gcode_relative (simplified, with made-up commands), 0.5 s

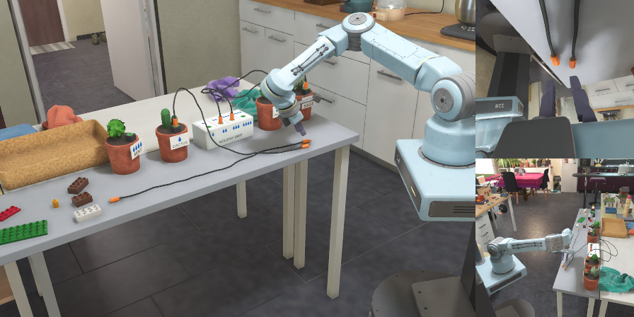R 460 -203 827, -42 -20 -89, 43 -90 0, 22. Base. Camera 537 1239 1484, 8 -88 -46, -100 -7 -4

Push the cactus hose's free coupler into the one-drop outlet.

G91 G1 X-5.4 Y2.8 Z-29.5 A0.0 B0.1 C1.2 S22.0
